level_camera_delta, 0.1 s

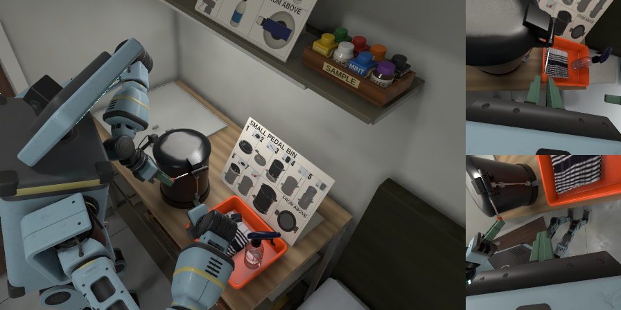R -73 883 568, -35 77 53, 47 63 -61, 0. L -172 888 739, 60 79 10, 49 -26 -83, 14. Base. Camera 1137, 3 72 70, 100 -5 0

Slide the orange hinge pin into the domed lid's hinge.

R500500500 L498508500500500500487 B500500500
